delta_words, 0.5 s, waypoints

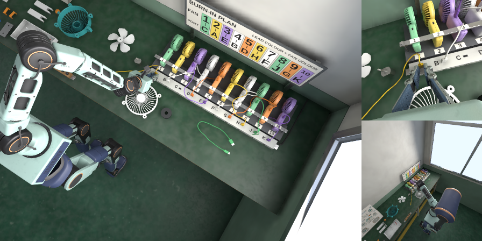R -153 1178 474, 33 80 50, 85 -2 -53, 15. Base. Camera 1232, -1 98 20, 100 1 0

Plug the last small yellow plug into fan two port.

R left 1 up 2 near 1 tipaway 0 open 37 B500500500
